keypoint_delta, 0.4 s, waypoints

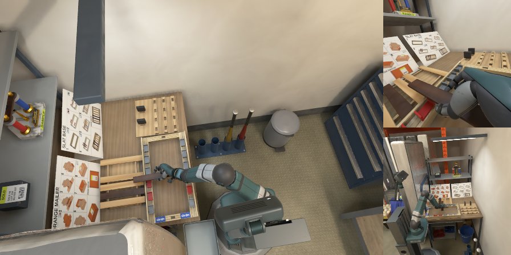R -264 1546 367, -69 65 -32, -39 4 92, 20, tips 15 23 124, 15 71 125, 7 45 63. Base. Camera 1640, -3 91 40, 100 3 0

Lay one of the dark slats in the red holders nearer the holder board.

R570511480492500513504500486t502519495i502482495m500500500
